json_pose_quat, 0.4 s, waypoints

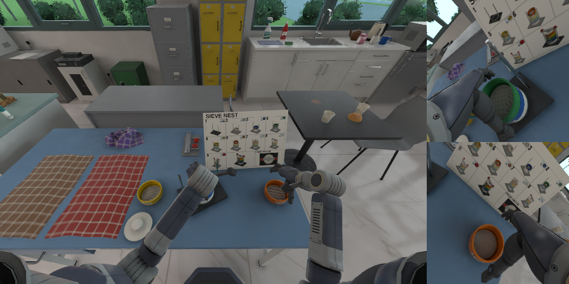R 457 -290 882, 0 0 -100, 98 21 0, 96, tips 15 -28 114, 21 121 114, 4 122 115, -13 123 112, -29 119 91. L 459 47 904, 0 0 -100, -96 -27 0, 96, tips 15 25 116, 21 -118 116, 4 -119 117, -13 -120 114, -28 -113 96. Base. Head 0 45. Camera 114 -1 1495, 71 0 -71, 0 -100 0
{"right": {"position": [0.457, -0.290, 0.882], "rotation": [0.001, -0.629, -0.778, -0.002], "gripper": 0.096, "thumb": [0.015, -0.028, 0.114], "index": [0.021, 0.121, 0.114], "middle": [0.004, 0.122, 0.115], "ring": [-0.013, 0.123, 0.112], "little": [-0.029, 0.119, 0.091]}, "left": {"position": [0.459, 0.047, 0.904], "rotation": [0.002, -0.797, 0.603, 0.000], "gripper": 0.096, "thumb": [0.015, 0.025, 0.116], "index": [0.021, -0.118, 0.116], "middle": [0.004, -0.119, 0.117], "ring": [-0.013, -0.120, 0.114], "little": [-0.028, -0.113, 0.096]}, "base": [0.000, 0.000, 0.000], "head": [0.001, 0.785]}

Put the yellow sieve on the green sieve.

{"right": {"thumb": [0.015, -0.027, 0.114], "index": [0.021, 0.121, 0.115], "little": [-0.029, 0.118, 0.091]}, "left": {"position": [0.466, 0.050, 0.936], "middle": [0.004, -0.119, 0.118], "ring": [-0.013, -0.119, 0.114], "little": [-0.028, -0.116, 0.093]}, "head": [0.003, 0.785]}
